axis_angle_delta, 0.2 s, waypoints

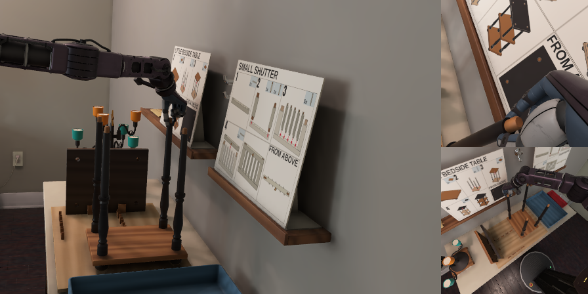R 676 4 413, 0 -1 -100, 79 62 0, 7, tips 11 25 104, 14 50 106, 6 37 59, -8 34 53, -17 33 48. Base. Camera 271 -1473 707, 36 91 -23, 93 -35 9

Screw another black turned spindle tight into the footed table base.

position: 0.0 0.0 0.0; rotation: 0.00 0.01 -1.00 23.6; gripper: 0.0; thumb: 0.3 1.5 -0.4; index: 0.2 -1.3 -0.5; middle: 0.0 0.0 -0.3; ring: 0.0 0.0 -0.2; little: 0.0 0.0 -0.1
